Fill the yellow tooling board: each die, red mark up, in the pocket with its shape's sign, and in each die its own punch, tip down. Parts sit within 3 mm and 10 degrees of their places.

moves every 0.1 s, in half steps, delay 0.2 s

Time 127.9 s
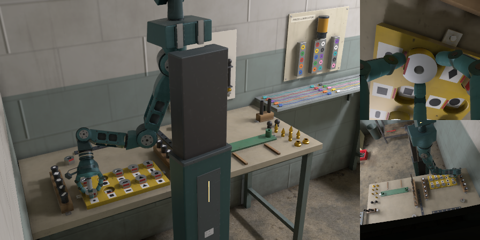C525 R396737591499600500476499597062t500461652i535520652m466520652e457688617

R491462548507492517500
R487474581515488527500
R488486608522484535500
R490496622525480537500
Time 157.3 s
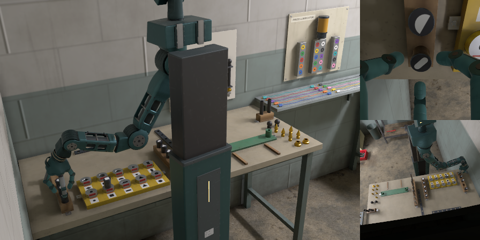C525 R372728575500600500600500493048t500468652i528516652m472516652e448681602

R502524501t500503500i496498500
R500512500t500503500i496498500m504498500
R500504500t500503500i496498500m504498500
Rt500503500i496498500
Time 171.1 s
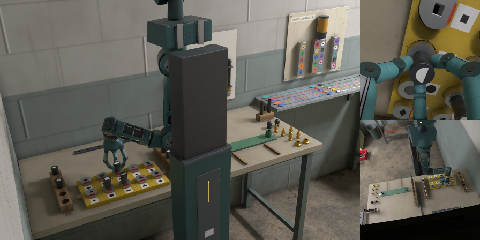C525 R418731630502600500522500402027t500479652i522512653m482510652e483693621

Rt500489501i510506500m489506501
R500498500t500485500i514508500m486508501
R500484500t500488500i510506500
R500466500i504502500m493504500
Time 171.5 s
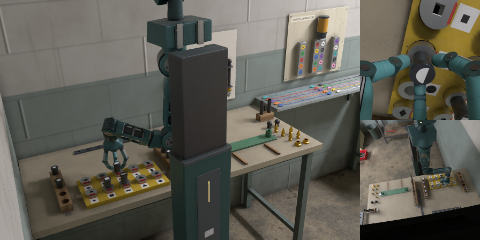C525 R418731630502600500522500402048t500468653i530517652m473515652e483693621

R497456500500498500500
R487456501500496500500
R458462500500488500500
R426470497502480501500
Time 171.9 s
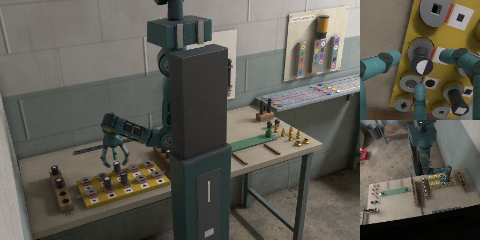C525 R417723631502600500523500403061t500461652i534520652m467519652e479693621

R397484497502474501500
R377496497500470500500
R370502497500468500500
R370502497499466502500
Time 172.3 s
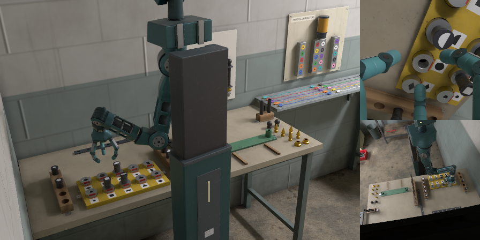C525 R396719630502600501541500409061t500461652i534520652m466519652e462689619

R373502497499466502500
R373502497499466502500
R376504496498466503500
R383506496498468503500
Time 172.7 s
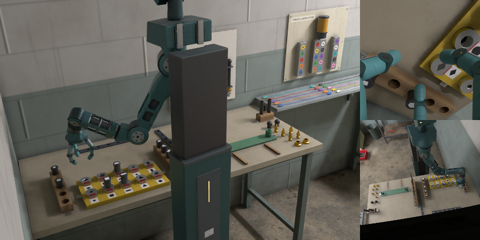C525 R372720629503600501560499420061t500461652i534520652m466519652e441680619

R407512496497474505500
R436520497498482506500
R467516499499490504500
R491506499
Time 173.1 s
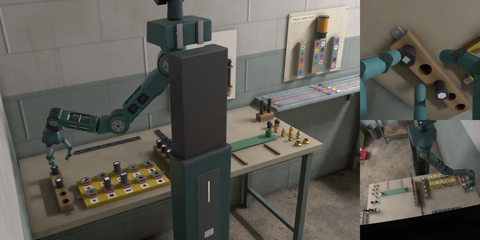C525 R349722629502600500576499435061t500461652i534520652m466519652e426668620

hold
hold
R500508500500514500500t500502500i498499500m502499500
R499514502500526500500t500505500i496498500m504498500
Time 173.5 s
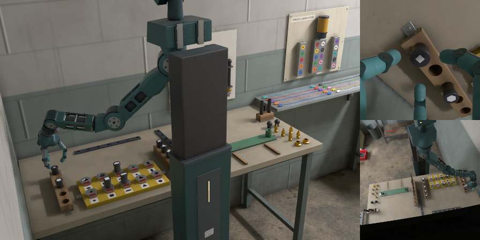C525 R346723628500600500578500437061t500461652i534520652m466519652e426667620

R499514502500524500500t500505500i496498500
R502516501500516500500t500505500i496498500m504498500
R503526500500508500500t500505500i496498500m504498500
R500534500t500505500i496498500m504498500
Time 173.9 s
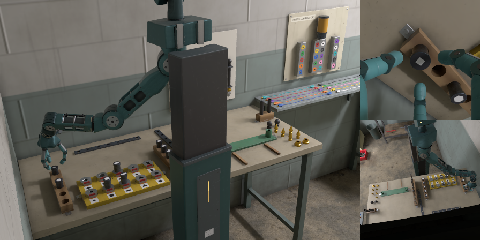C525 R346726629500600500567500425052t500467652i530517652m470517652e424665619

R500532500t500505500i496498500m504498500
R500524500t500505500i496498500m504498500
R502512501t500505500i496498500m504498500
Rt500505500i496498500m504498500
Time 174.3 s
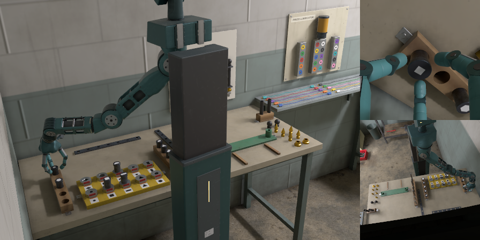C525 R346732629500600500566500425042t500472652i526515652m474515652e423664619

R502500501t500505500i496498500m504498500
Rt500505500i496498500m504498500
Rt500505500i496498500m504498500
Rt500503500i496498500m504498500
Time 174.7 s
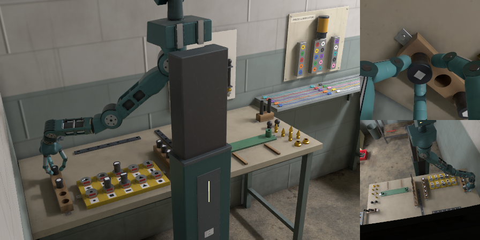C525 R346733629500600500566500425030t500479653i521512652m479512652e423664619

Rt500499500i496498500m499500500
Rt500506497i493496497m507496497
Rt500517492i482490490m519489490
Rt500520490i478487487m523486487
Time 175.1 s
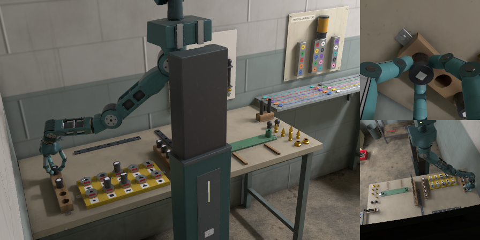C525 R346733629500600500566500425027t500479653i519511653m480512653e423664619

Ri479488487m522487487
hold
Rt500519491i478487487m522487487
R500496500t500519490i478487486m522487486
R500490500t500520490m523486486
R500476500i477486485m524486485
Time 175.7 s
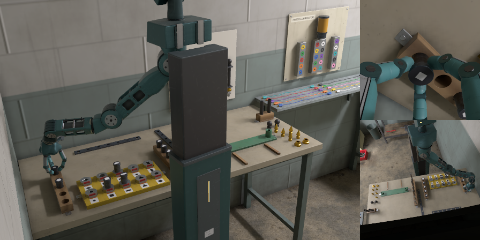C525 R346733629500600500566500425024t500481652i518510652m482511652e423664619

R500466500t500521489
R504460501500502500500t500522488i475485483m526485483
R512460504i474485483m526484483
R535468510502504501500t500525486i472483480m529483480
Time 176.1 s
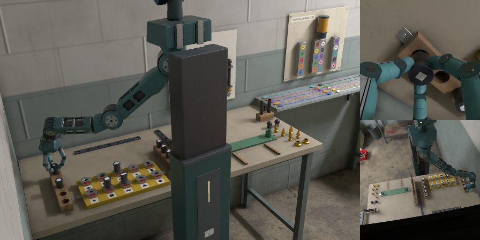C525 R346728629500600500566500425023t500482652i518510652m482511652e424665619

R565480519503506500500m529483480
R592490525501508498500m529482480
R609494529501508498500
R616496530503508500500
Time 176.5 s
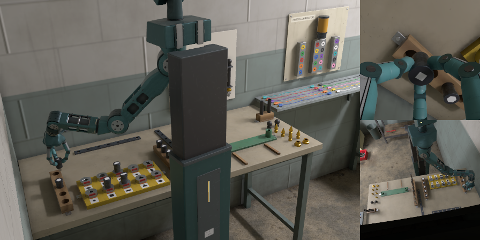C525 R359723632500600501562501422023t500482652i518510652m482511652e435676620

R617496528502508501500
R617496525502508501500
R618494524502508501500
R618492524502508501500
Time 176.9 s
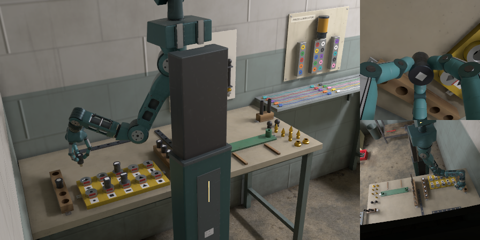C525 R382722638499600502558502419023t500482652i518510652m482510652e457688622

R617490521500508500500
R617492514501506498500
R617494506501506498500
R613500496498504499500
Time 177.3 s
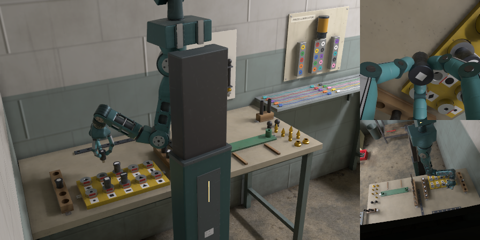C525 R408720642498600503553503415023t500482652i518510652m482510652e480693622

R602508486495502497500
R579518482495502497500
R552522485495502497500
R525516493i472483480m529482480
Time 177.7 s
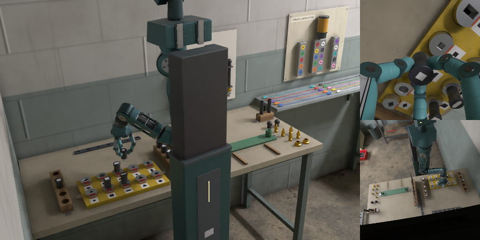C525 R431721641499600501551501414023t500482652i518510652m482510652e502692621

Ri472483480m529482480
R498500499i472483480m529482480
Ri472483480m529482480
Ri472483480m529482480
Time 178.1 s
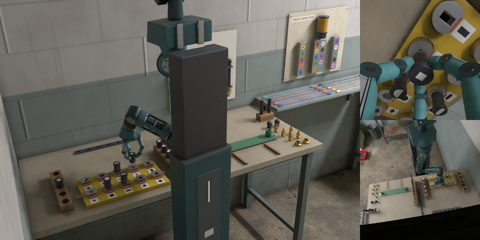C525 R436724639500600499550499414023t500482652i518510652m482510652e505691621

R500500500497498500500i472483480m528482480
R500502500496498499500i472483480m528482480
R500506500496500499500i472483480m528482480
R498510499i472483480m528482480
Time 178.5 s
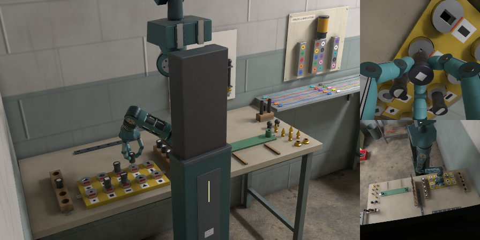C525 R436724639500600498551498414023t500482652i518510652m482510652e505691620

R500512500i472483480m528482480
R501514498i472483480m528482480
R501518498i472483480m528482480
R500520500i472483480m528482480
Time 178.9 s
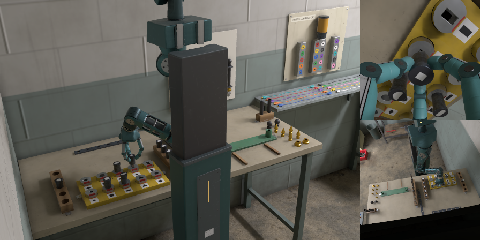C525 R436727639500600496551497414023t500482652i518510652m482510652e506691620

R500512500i472483480m528482480
Ri472483480m528482480
Ri472483480m528482480
Ri472482480m528482480
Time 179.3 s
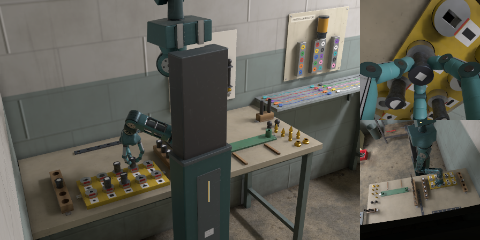C525 R436730639500600496551497414023t500482652i518510652m482510652e507691620

R500500500t500519490i478486486m522485486
R500504500t500507497i492495496m508495496
R500506500t500499500i501500500m499500500
Rt500499500
Rt500498500i501501500m499501500
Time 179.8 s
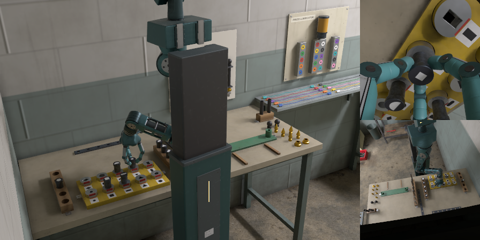C525 R436731639500600497551497414026t500480652i519511652m480511652e508691620

Rt500498500i501501500m499501500
Rt500493500i505503500m495503500
Rt500488500i510506500m490506500
R500498500t500488500i510506500
R500484500i506504500
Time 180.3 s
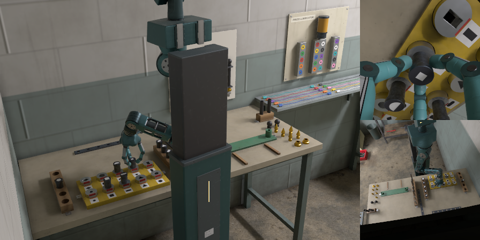C525 R436731639500600496551497414035t500475652i522513652m477513652e508691620

R499468502
R497460500
R491460503
R471462514503496500500
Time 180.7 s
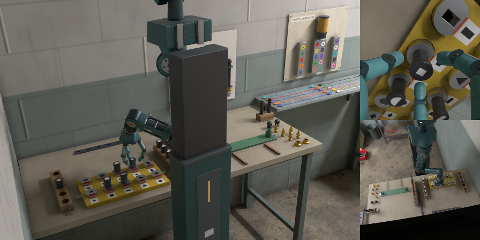C525 R436725639500600496551497414053t500465652i530517652m469518652e506691620

R448466525507492500500
R420474537507488500500
R401482543508486499500
R398486546507484497500
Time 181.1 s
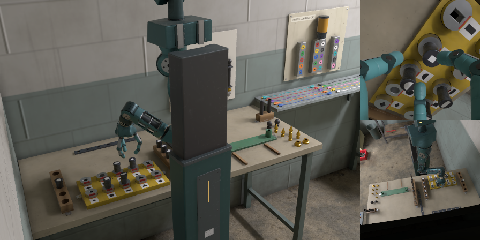C525 R428719643500600500554500416053t500465652i530517652m469518652e491693621

R405488546507486497500
R425490538506488499500
R447492527504490501500
R473496515
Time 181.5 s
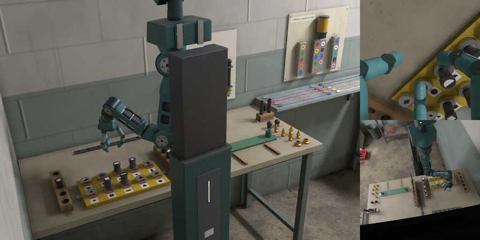C525 R406716653502600505563502423053t500465652i530517652m469518652e470692625

hold
hold
hold
B500500497
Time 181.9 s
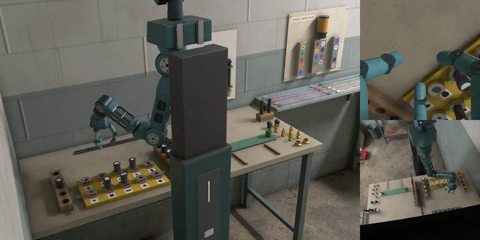C525 R401715656502600506566503425053t500465652i530517652m469518652e467691626

B500500486
B500500471
B500500456
B500500444
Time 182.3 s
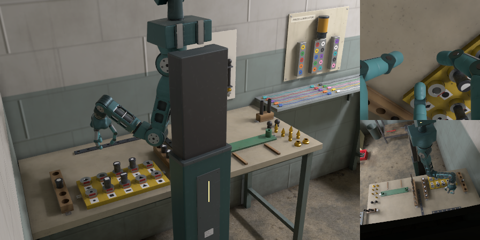C525 R403715659502600506563504422053t500465652i530517652m469518652e468691627

B500500436
R501500503 B500500431
B500500429
B500500430
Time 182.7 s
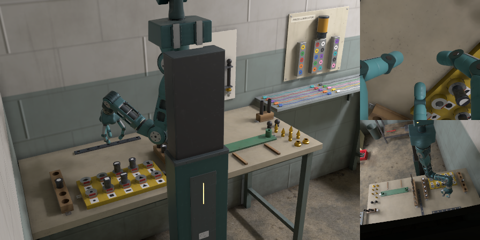C525 R415715676503600505547504412053t500465652i530517652m469518652e473691633

B500500435
B500500443
B500500454
B500500467
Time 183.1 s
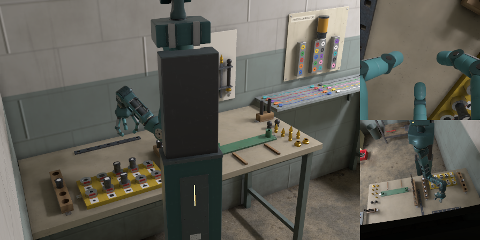C525 R430715690504600505530503405053t500465652i530517652m469518652e479691637

R498498498 B500500481
B498500493
R498500498 B490500494
B478500487
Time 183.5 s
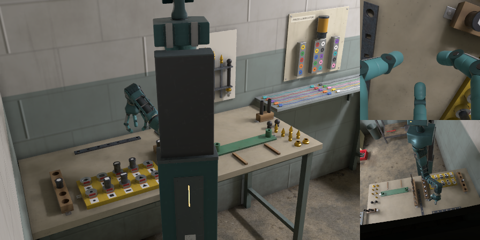C525 R437715696504600504522503402053t500465652i530517652m469518652e481691638

B466501477
R503496492 B456501470
B447502465
B441502460
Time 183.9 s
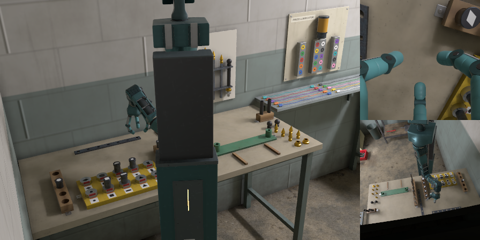C525 R444715686505600504516503401053t500465652i530517652m469518652e484691625

B437502458
B436503457
B437503457
B440502461
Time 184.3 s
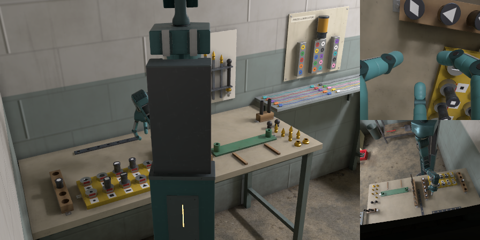C525 R453715667505600504505503400053t500465652i530517652m469518652e487691600

B445502465
B453502468
B463501475
B474501484
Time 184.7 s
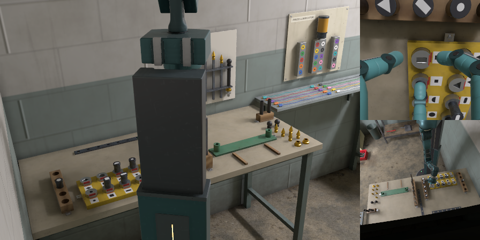C525 R462715646505600503493504400053t500465652i530517652m469518652e487691577

R499502504 B485501490
hold
hold
hold
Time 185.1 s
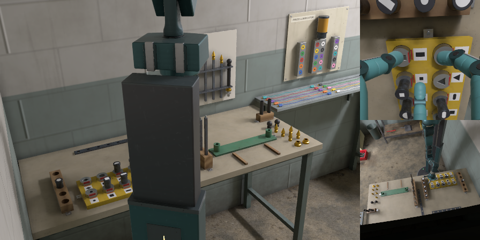C525 R464715638506600503488504401053t500465652i530517652m469518652e486691569

hold
hold
hold
R500500500
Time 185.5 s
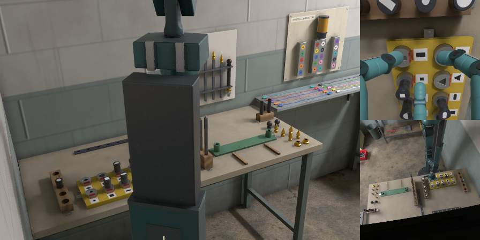C525 R464715639505600503488503401053t500465652i530517652m469518652e486691570

hold
hold
hold
R504504526499500502500
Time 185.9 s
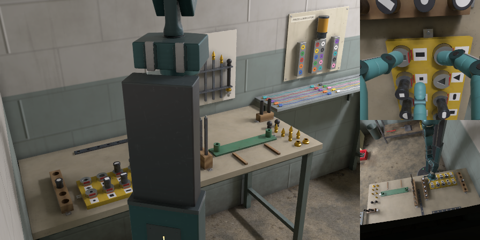C525 R464715639506600503488503401053t500465652i530517652m469518652e486691570

R509510555499498502500
R516514585497496503500
R522518602497496505500
R524518605499496504500
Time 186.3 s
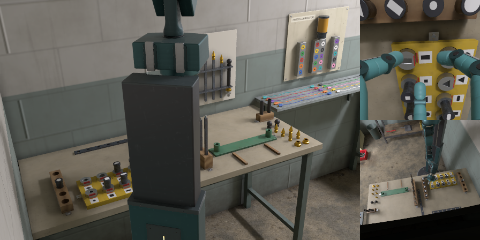C525 R465717649504600501490501401053t500465652i530517652m469518652e485689577

R526516595501496504500
R525518572501496504500
R520520549501498504500
R512514524
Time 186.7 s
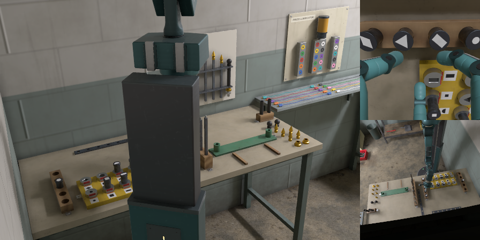C525 R470721668501600500492500400053t500465652i530517652m469518652e486683592

R504504507
hold
hold
hold
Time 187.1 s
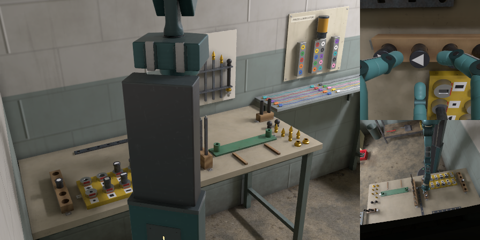C525 R472723673500600500493500400053t500465652i530517652m469518652e486682594

R494496499500516500500
R489494498498534499500
R492492500496552499500
R496492501496564501500
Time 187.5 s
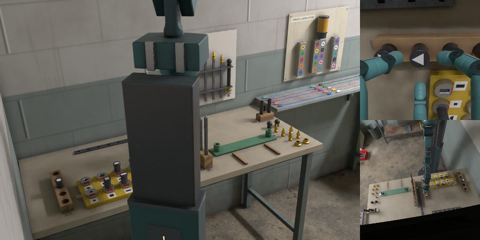C525 R471722673500600500484500401053t500465652i530517652m469518652e485681594

R502494501498570500500
R504496501500570500500
R504496501501568498500
R502500500501562498500
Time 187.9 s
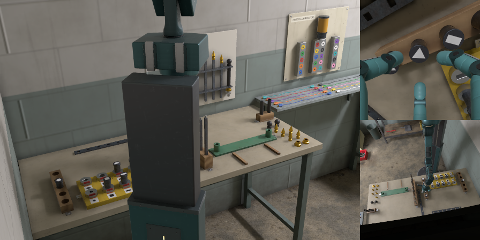C525 R471721673499600498440498420053t500465652i530517652m469518652e481677599

R502508500501550498500
R502514500501536498500
R502512500501520498500
hold
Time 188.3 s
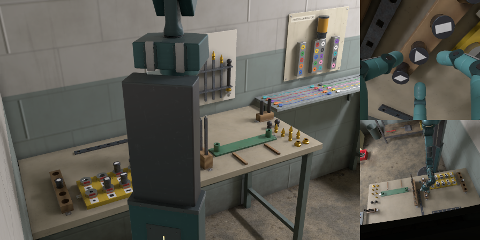C525 R472722673500600500412500452053t500465652i530517652m469518652e478674603

hold
hold
R498496500499482502500
R494494501497464503500
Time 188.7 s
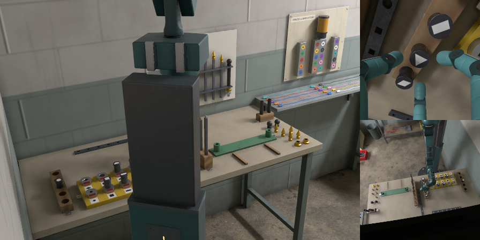C525 R472723673500600500410501457053t500465652i530517652m469518652e478674603

R492494500497448503500
R491492498499436502500
R491492496500430500500
R490494494502428500500
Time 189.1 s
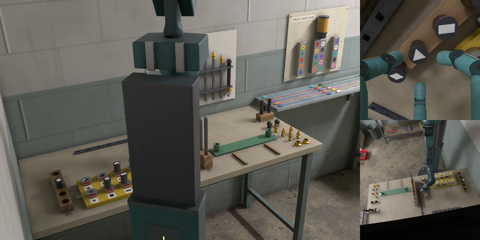C525 R470721673499600498437498423053t500465652i530517652m469518652e480677600

R497496497502432500500
R504500499502436500500
R513510503502450501500
R520516506502466501500
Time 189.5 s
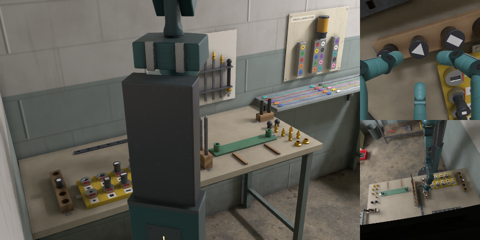C525 R469721672501600499477499403053t500465652i530517652m469518652e483681595

R515512505502482501500
hold
R500500500
hold
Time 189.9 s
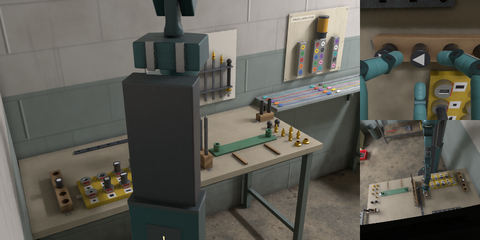C525 R472723673500600500493500400053t500465652i530517652m469518652e486682593

R500502500t500503500i498499500m502499500
R500514498t500505500i496498500m504498500
R500526498t500505500
R500534498t500505500i496498500m504498500
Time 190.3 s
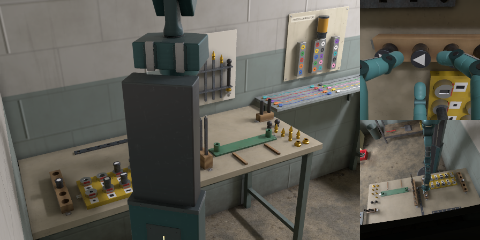C525 R472724673500600501493501400049t500468652i529517652m471517652e486682593

R500538500t500505500i496498500m504498500
R500534500t500505500i496498500m504498500
R500524500500500500500t500505500i496498500m504498500
R500512500t500505500i496498500m504498500
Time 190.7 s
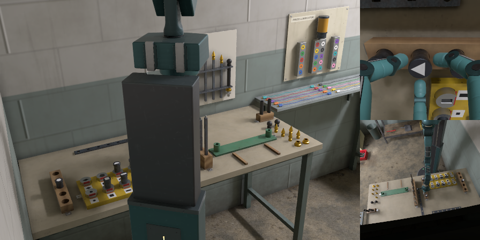C525 R472732673500600500493500400038t500474652i524514652m475514652e486683592

Rt500505500i496498500m504498500
Rt500505500i496498500m504498500
Rt500499500i496498500m504498500
Ri501500500m504498500
